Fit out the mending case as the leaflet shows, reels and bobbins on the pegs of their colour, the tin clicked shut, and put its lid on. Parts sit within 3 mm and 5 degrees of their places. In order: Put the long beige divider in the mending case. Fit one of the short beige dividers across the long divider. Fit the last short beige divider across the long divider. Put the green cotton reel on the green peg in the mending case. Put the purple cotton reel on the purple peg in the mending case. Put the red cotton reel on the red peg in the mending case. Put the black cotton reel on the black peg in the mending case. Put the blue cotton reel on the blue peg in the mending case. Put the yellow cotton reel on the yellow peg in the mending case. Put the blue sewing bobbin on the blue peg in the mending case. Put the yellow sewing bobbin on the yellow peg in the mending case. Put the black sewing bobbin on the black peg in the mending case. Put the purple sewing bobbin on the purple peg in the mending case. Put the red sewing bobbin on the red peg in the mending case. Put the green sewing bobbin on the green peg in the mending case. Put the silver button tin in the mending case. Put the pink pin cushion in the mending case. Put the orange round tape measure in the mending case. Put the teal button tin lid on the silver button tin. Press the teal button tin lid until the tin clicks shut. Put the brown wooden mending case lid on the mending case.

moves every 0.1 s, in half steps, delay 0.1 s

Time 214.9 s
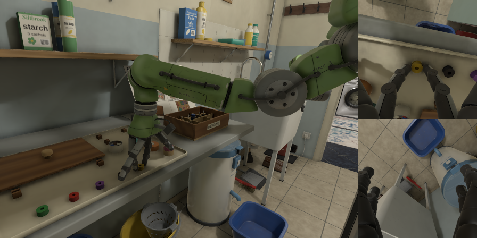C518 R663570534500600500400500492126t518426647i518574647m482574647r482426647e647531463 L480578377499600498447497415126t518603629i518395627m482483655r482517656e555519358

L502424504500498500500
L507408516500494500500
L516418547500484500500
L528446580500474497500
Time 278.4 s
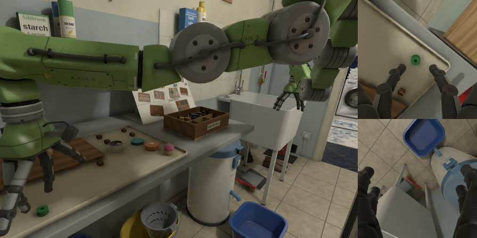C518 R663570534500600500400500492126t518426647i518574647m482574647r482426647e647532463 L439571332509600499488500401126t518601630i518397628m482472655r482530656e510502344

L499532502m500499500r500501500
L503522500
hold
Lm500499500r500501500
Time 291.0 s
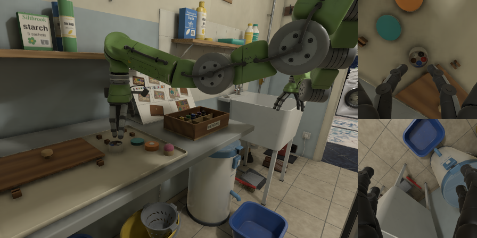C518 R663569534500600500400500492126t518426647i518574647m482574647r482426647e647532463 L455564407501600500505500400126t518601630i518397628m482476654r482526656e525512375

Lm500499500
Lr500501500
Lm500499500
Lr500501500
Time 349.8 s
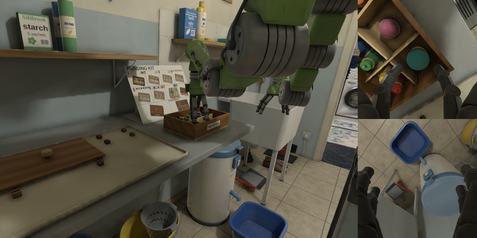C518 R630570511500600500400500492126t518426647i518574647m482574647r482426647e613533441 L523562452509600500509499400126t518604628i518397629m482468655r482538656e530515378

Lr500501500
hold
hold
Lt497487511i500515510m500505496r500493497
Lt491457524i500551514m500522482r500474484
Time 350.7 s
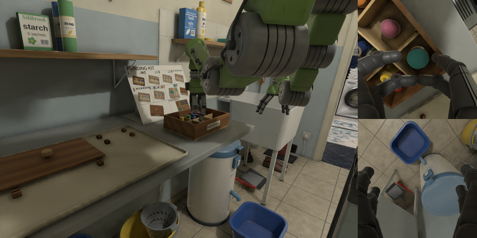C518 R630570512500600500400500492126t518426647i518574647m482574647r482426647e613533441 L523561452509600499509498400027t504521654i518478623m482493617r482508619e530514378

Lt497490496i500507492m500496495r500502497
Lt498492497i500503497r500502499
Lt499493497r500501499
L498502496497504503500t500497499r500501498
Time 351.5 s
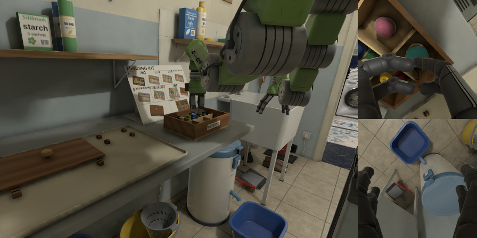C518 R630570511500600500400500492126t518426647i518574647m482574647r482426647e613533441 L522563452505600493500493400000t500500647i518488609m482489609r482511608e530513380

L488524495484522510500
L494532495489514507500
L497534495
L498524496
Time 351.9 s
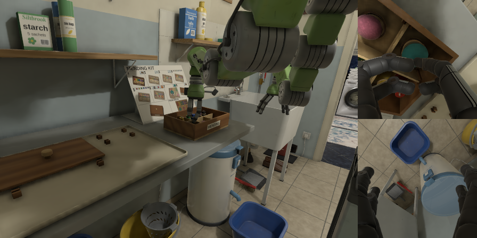C518 R630570512500600500400500492126t518426647i518574647m482574647r482426647e613533441 L520569451498598482488482402000t500500647i518488608m482489609r482511608e531510385

L500514497
L500508497
L499512494t500499500
L498516496
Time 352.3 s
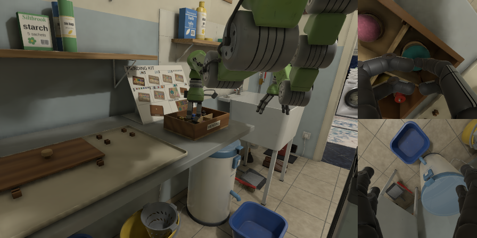C518 R630569511500600500400500492126t518426647i518574647m482574647r482426647e613533441 L519571452498599483488483402000t500501647i518488608m482489609r482511608e531511386

L500518497t501499500
Lt501498500
hold
Lt501497500
Lt501496500
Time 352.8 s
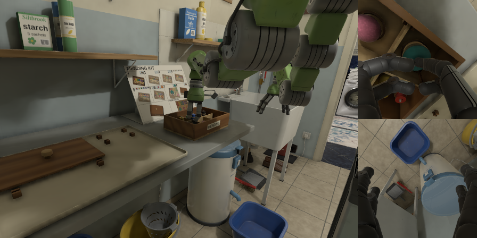C518 R630569511500600500400500492126t518426647i518574647m482574647r482426647e613532441 L520571452498599483488483402000t500502647i518488608m482489609r482511608e531511386

L498516493
L498504493
L498488493t502496499
L500464497t502497499
L500444497t500500499
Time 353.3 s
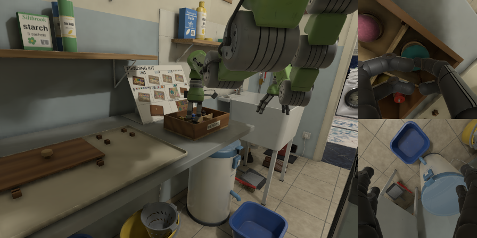C518 R630570511500600500400500492126t518426647i518574647m482574647r482426647e613533441 L519571451498598483488483402000t500499647i518488608m482489609r482511608e531511386

L501444496t499502500
L502456494
L501476496
hold
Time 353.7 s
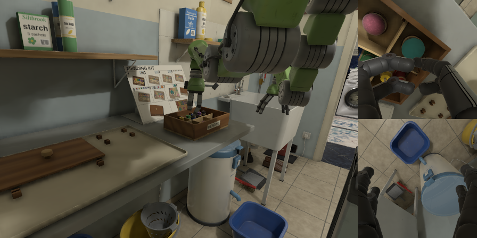C518 R630570511500600500400500492126t518426647i518574647m482574647r482426647e613533441 L519561452498599483488483402000t500499646i518489608m482489609r482511608e531507385

hold
hold
hold
hold
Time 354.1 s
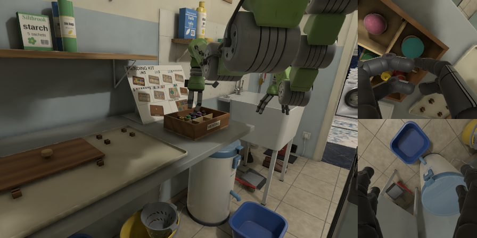C518 R630570512500600500400500492126t518426647i518574647m482574647r482426647e613533441 L519560452498599483488483402000t500499646i518489608m482489609r482511608e531506386

L501498493
hold
hold
hold
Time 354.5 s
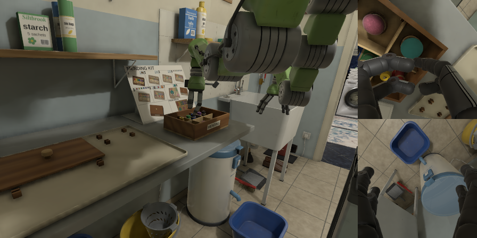C518 R630570511500600500400500492126t518426647i518574647m482574647r482426647e613533441 L519560451498599483488483402000t500499646i518489608m482489609r482511608e531506385

Lt500501500
Lt503512504i500497511m500497511r500504511
Lt507534508i500480531m500480531r500520531
Lt512555504i500454537m500454537r500546537
Lt514556498i500445525m500445525r500555525
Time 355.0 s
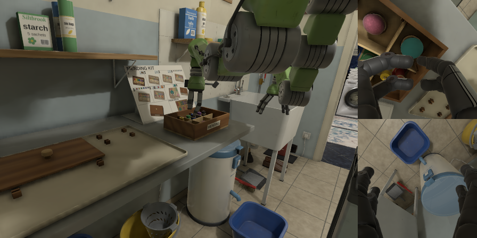C518 R630570512500600500400500492126t518426647i518574647m482574647r482426647e613533441 L519560451498599483488483402013t503513651i518484622m482484623r482516622e531506385

Lt510540493i500461508m500461508r500539508
Lt506521494i500478499m500478499r500522499
hold
Li500496499
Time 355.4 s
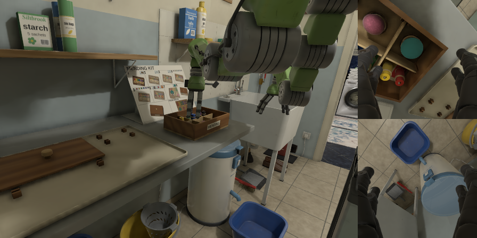C518 R630570512500600500400500492126t518426647i518574647m482574647r482426647e613533441 L519560451498599483488483402125t517571648i518430647m482430648r482569647e531506385

L497498495t501497500i500503500m500502500r500497500
L483498486t501491500i500509500m500509500r500490500
L465498476503500500500t500488500i500512500m500512500r500488500
L441500462t500490499i500511499m500510499r500489499e480506468
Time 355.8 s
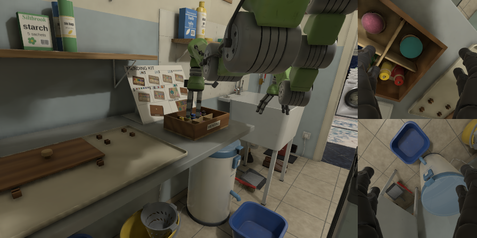C518 R630570512500600500400500492126t518426647i518574647m482574647r482426647e613533441 L518560451498599483488483402123t518569647i518430647m482430647r482569647e530506385

Re500498500 L423500449503498500500t500493499i500511499m500510499r500489499e473504460
L411500442504498501500t500495500i500511500m500510500r500488500
L405500440504498501500t500495500i500512500m500512500r500487500
L403498441503498500500t500494500i500513498m500512500r500487496
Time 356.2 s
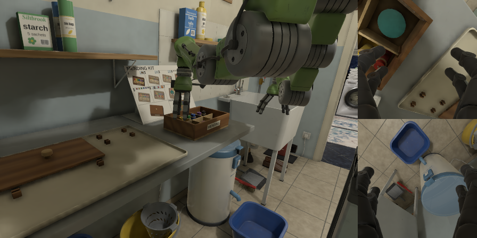C518 R630570511500600500400500492126t518426647i518574647m482574647r482426647e613532441 L504560442498599486489486402096t518558647i518445646m482444647r482554646e525508376

L405498442503496500500t500493500i500512494m500511496r500488492
L405500440503496500500t500492500i500513488m500512491r500487486
L405500440504498501500t500491499i500512487m500513485r500488488
L405498440504498501500t500491495i500511490m500511488r500489492
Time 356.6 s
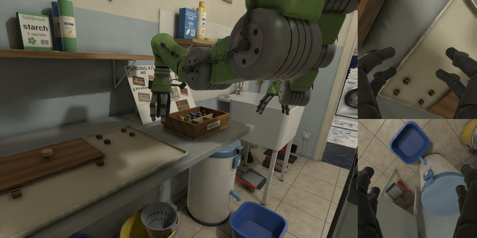C518 R630570512500600500400500492126t518426647i518574647m482574647r482426647e613532441 L484560430499599489491489401071t518549647i518462640m482459643r482537638e519510368

L405498440t500491491i500510495m500510493r500490497
L403498441503498503500t500490487i500508498m500510497r500494499e466494482
L403500441504498501500t500489489m500506499r500495500e463492482
L405498440504498501500t500490493i500503500m500505500r500498500e459494484
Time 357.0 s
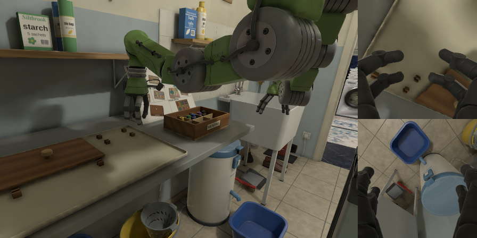C518 R630570511500600500400500492126t518426647i518574647m482574647r482426647e613532441 L464560418499600492492492401046t518536638i518475631m482473631r482524631e512510363

L406500441503498500500t500492497m500502500e456494487
L405498440504498501500t500493499e453492487
L405498440504496501500t500498498i500507497m500507497r500493497e451490488
L405498440504496501500t500499500i500501500m500501500r500499500e448486488
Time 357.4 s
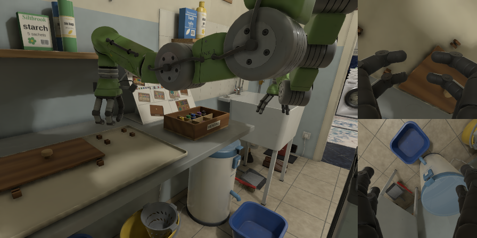C518 R630570511500600500400500492126t518426647i518574647m482574647r482426647e613532441 L444560406500600495493495400031t518525631i518478631m482478631r482522631e503508360

L406500441504498501500t500498500i500504499m500504499r500496499e444482490
L406500441504498501500t500498501i500497501m500497501r500503501
L406504441504498501500
L411520445i500497501r500503501
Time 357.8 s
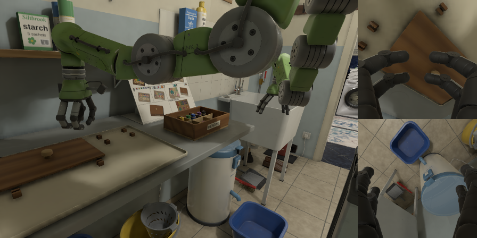C518 R630570511500600500400500492126t518426647i518574647m482574647r482426647e613533441 L424560394501600498495498400025t518522630i518481630m482481630r482519630e491505357

L421536451503498503500
L444540464
L467534478
L488520490
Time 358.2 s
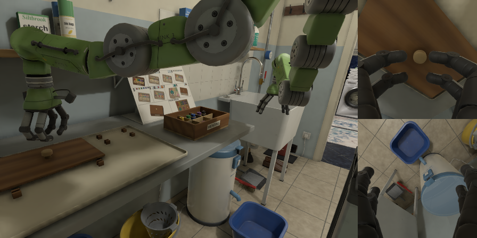C518 R630569511500600500400500492126t518426647i518574647m482574647r482426647e613533441 L408566384501600500497500400028t518522631i518478630m482478630r482522630e479502355

L498506496
hold
hold
hold
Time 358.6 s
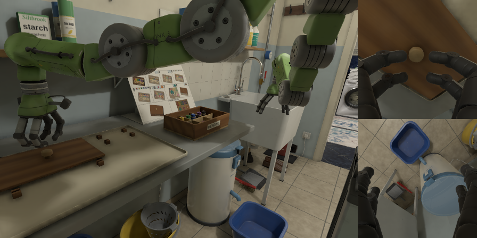C518 R630569511500600500400500492126t518426647i518574647m482574647r482426647e613533441 L406569382500600500497500400028t518522631i518478630m482478630r482522631e478502354

hold
L500500500
L502500501
hold
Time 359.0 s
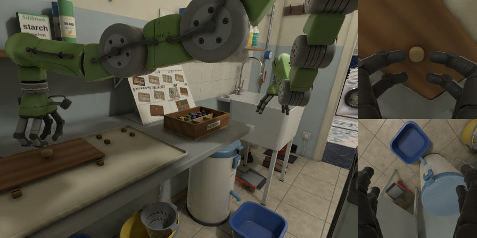C518 R630569511500600500400500492126t518426647i518574647m482574647r482426647e613533441 L406569383500600500497500400028t518522631i518478630m482478630r482522631e478502354

hold
hold
L501516498
L503534497
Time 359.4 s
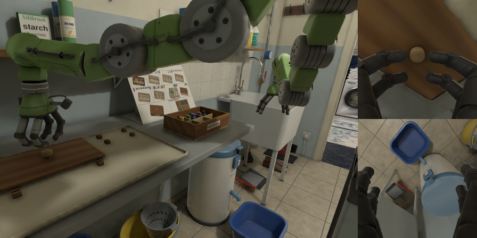C518 R630569511500600500400500492126t518426647i518574647m482574647r482426647e613533441 L406569383500600500497500400028t518522631i518478630m482478630r482522631e478502355

L504548498
L504550498
L501540498
L501526498502502501500
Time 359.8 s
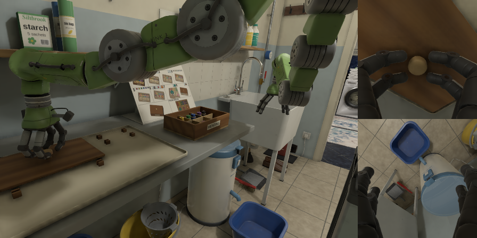C518 R630569511500600500400500492126t518426647i518574647m482574647r482426647e613533441 L407579383500600500497500400028t518522631i518478630m482478630r482522631e478504355

L503512497
L503504497
hold
hold
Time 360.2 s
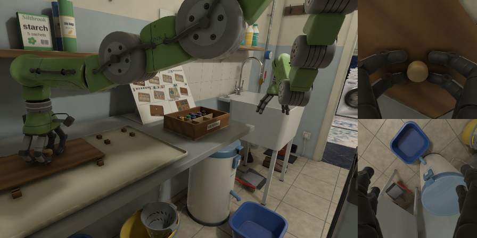C518 R630569511500600500400500492126t518426647i518574647m482574647r482426647e613533441 L407581383500600500496500400028t518522631i518478630m482478630r482522630e478505355

Lt500496500i500503500m500502500r500497500
Lt500494500i500505500m500505500r500495500
hold
Lt500497500i500505500m500505500r500495500
Lt500498500i500505500m500505500r500495500
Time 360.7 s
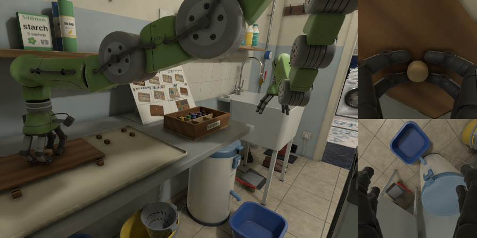C518 R630569511500600500400500492126t518426647i518574647m482574647r482426647e613533441 L407581383500600500496500400018t518517631i518483630m482482630r482517630e478505355

Lt500498500i500505500r500495500
Lt500497500i500505500m500505500r500495500
Lt500497500i500505500m500505500r500495500
Lt500496500i500505500r500495500
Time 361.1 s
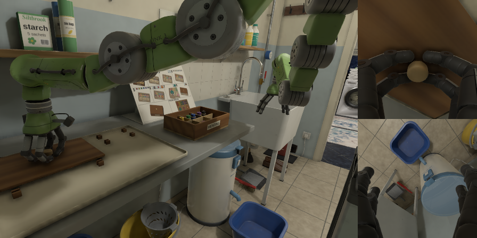C518 R630569511500600500400500492126t518426647i518574647m482574647r482426647e613533441 L407581383500600500496500400009t518514631i518488631m482488630r482512631e478505355

Lt500496500i500505500m500505500r500495500
Lt500496500i500505500m500505500r500495500
Lt500496500i500504500m500505500r500496500
Lt500496500
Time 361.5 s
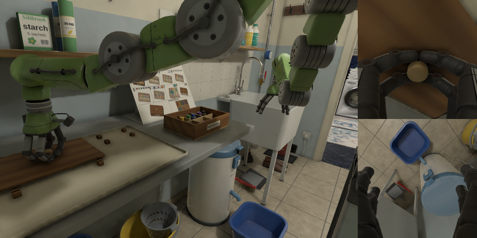C518 R630569511500600500400500492126t518426647i518574647m482574647r482426647e613533441 L407581383500600500496500400000t518509631i518494631m482493631r482507631e478505355

Lt500495500
Lt500493495i500512493m500511493r500488493
Lt500487490i500522484m500521484r500478484
L501498498t500482485i500528476m500528476r500472476
L501484498t500483486
L501464498500500500500i500526478m500527478
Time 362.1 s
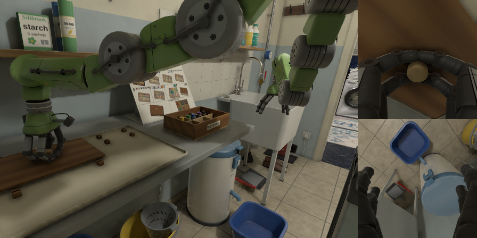C518 R630569511500600500400500492126t518426647i518574647m482574647r482426647e613533441 L407581383500600500496500400000t518506630i518496630m482495630r482505630e478505355

L500438497
L504418501
L521410512
L541412529
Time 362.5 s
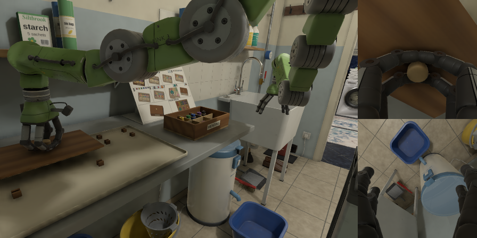C518 R630569511500600500400500492126t518426647i518574647m482574647r482426647e613533441 L407571383500600500496500400000t518506630i518496630m482495630r482505630e479504354

L567442548e541496516
L584472562e552510519
L595494568e557520519
Re499500502 L595498570500500500500e556518520
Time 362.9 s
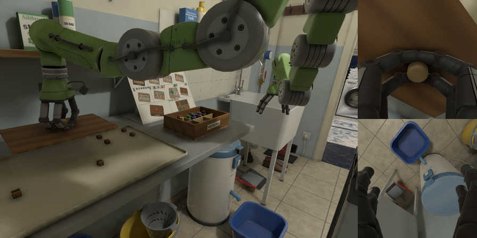C518 R630569511500600500400500492126t518426647i518574647m482574647r482426647e613532441 L419559392499600500496500400000t518506630i518496630m482495630r482505630e488504357

L595498570
L595498568
L595496568503500500500
L595498568
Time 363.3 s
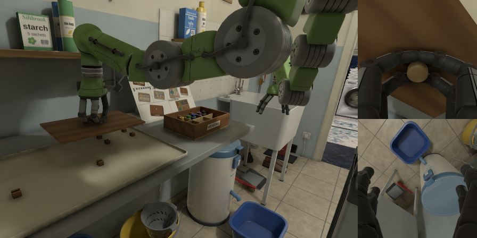C518 R630570512500600500400500492126t518426647i518574647m482574647r482426647e613532441 L438559407499600500496500400000t518506630i518496630m482495630r482505630e499508360

L593496569
L593498569
L593498566
L593498566503500500500
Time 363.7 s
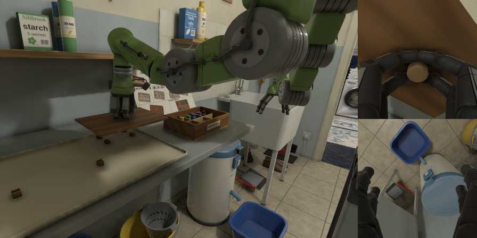C518 R630570511500600500400500492126t518426647i518574647m482574647r482426647e613532441 L457559422498600501496501400000t518506630i518496630m482495630r482505630e508511364

L593496566
L593496566e530496530
L593496566e530494533
L593496566e529494537
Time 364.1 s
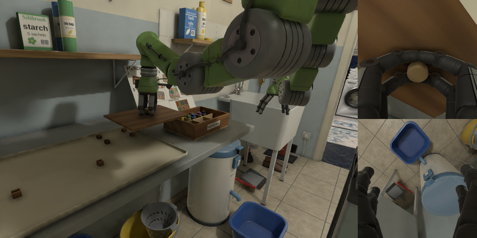C518 R630570512500600500400500492126t518426647i518574647m482574647r482426647e613532441 L476560436498600502496501400000t518506630i518496630m482495630r482505630e515512370

L593496566502500501500e529494540
L593496566e531490541
L592496565e531488544
L592494565503500500500e531482547
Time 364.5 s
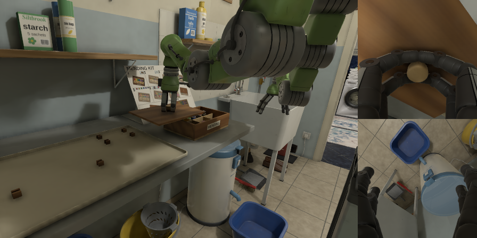C518 R630570512500600500400500492126t518426647i518574647m482574647r482426647e613533441 L495560451497600501496501400000t518506630i518496630m482495630r482505630e522511378

L593494566
L592494565
L585496560
L575498554503502500500
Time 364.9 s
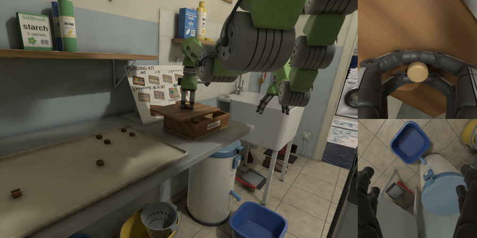C518 R630570512500600500400500492126t518426647i518574647m482574647r482426647e613533441 L514560466497600502496502400000t518506630i518496630m482495630r482505630e528506389

L552504538
L530512520503500500500
L512510505
hold
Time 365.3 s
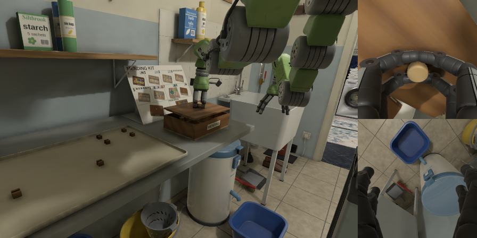C518 R630570512500600500400500492126t518426647i518574647m482574647r482426647e613533441 L526561475496600502496502400000t518506630i518496630m482495630r482505630e533503396

L497494497503500500500
L498496496
hold
L498500496503500500500
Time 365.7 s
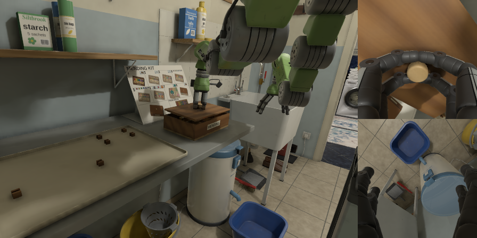C518 R630570511500600500400500492126t518426647i518574647m482574647r482426647e613533441 L526562475497600503496503400000t518506630i518496630m482495630r482505630e533503396

L497502495
L495502493
hold
L501500496
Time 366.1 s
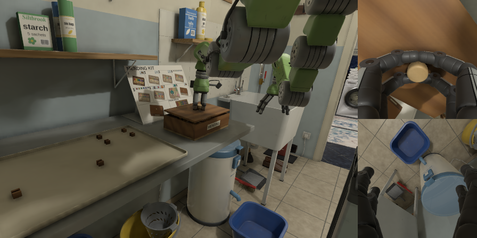C518 R630570512500600500400500492126t518426647i518574647m482574647r482426647e613533441 L526563475497600504496504400000t518506630i518496630m482495630r482505630e533505395

L501504496
L501506496
L500504497
L501500496
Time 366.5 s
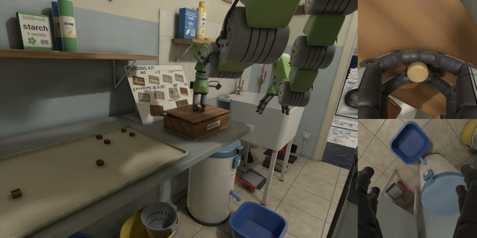C518 R630570512500600500400500492126t518426647i518574647m482574647r482426647e613533441 L526564475497600504496504400000t518506630i518496630m482495630r482505630e533505395

L502496494
L502496494
L502498494
L501498496498500499500
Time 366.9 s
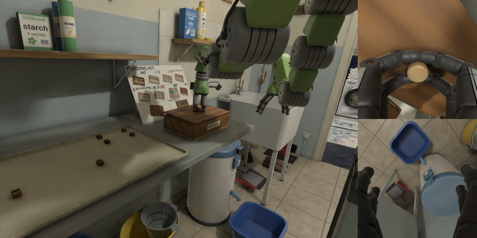C518 R630570512500600500400500492126t518426647i518574647m482574647r482426647e613533441 L526565474497600504496504400000t518506630i518496630m482495630r482505630e533505394

L500500497497500497500
L498500499497500497500
L500500497497500497500
L500500497
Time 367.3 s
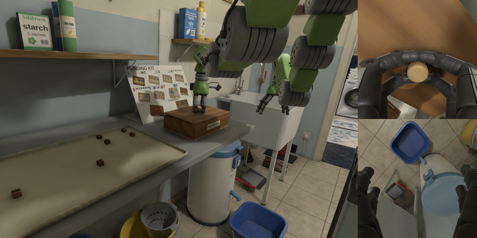C518 R630570512500600500400500492126t518426647i518574647m482574647r482426647e613533441 L526566474498600502496502400000t518506630i518496630m482495630r482505630e533505395

L500500497500500497500
hold
hold
L501496496
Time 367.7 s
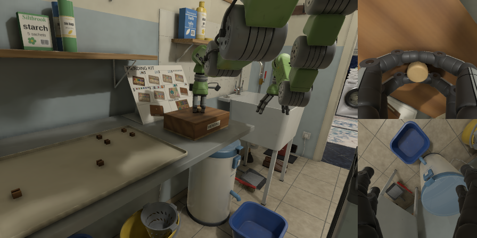C518 R630570512500600500400500492126t518426647i518574647m482574647r482426647e613533441 L526566475500600501496501400000t518506630i518496630m482495630r482505630e532504396

hold
L501498496t500486488i500523481m500523481r500476480
Lt500498495i500507492m500508492r500491492
Lt500512500i500488499m500489499r500511499
Lt500517503i500481501m500482501r500518501
L500496497t500515503i500481502
